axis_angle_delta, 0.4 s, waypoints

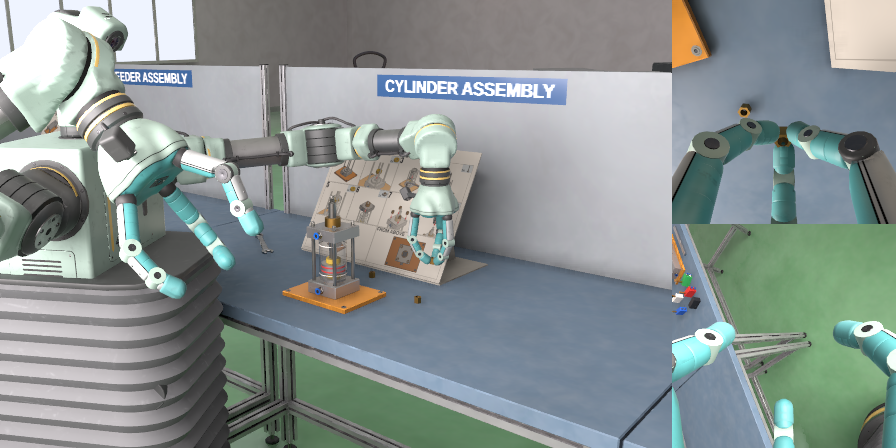R 445 -481 308, 66 -11 -75, -74 13 -66, 86, tips 0 -51 147, 45 25 147, -45 25 147. L 602 288 84, 0 0 -100, 26 96 0, 8, tips 0 11 146, 11 -6 146, -10 -6 146. Base. Camera 695 -1114 504, -20 95 -24, 98 20 -2

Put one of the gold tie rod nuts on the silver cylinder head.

right position: 0.0 0.0 -0.1; rotation: -0.98 -0.20 -0.01 0.1; gripper: 8.6; thumb: 0.0 -0.1 0.0; index: 0.0 0.0 0.0; middle: -0.1 0.0 0.0
left position: -9.0 -1.1 9.6; rotation: 0.00 0.01 -1.00 31.1; gripper: 0.0; thumb: 0.0 -1.2 -0.6; index: -1.5 0.9 -0.9; middle: 1.5 0.9 -0.9
base: 0.0 0.0 0.0
